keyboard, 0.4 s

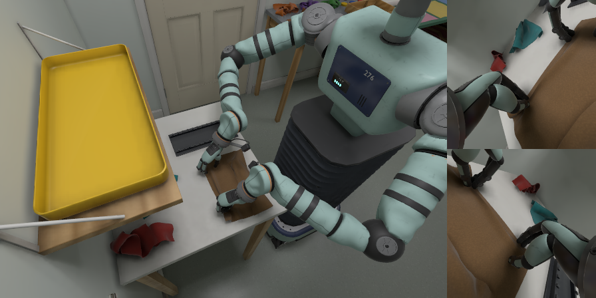R -27 697 428, -1 100 -1, -83 -1 -56, 30, tips 12 18 104, 17 60 106, 3 60 105. L 28 697 281, -1 100 0, 97 1 24, 0, tips 11 -33 104, 15 -43 105, 3 -41 103. Base. Camera 709, 2 80 59, 100 -3 0

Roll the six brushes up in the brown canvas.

R> r1 s1 i1 l1
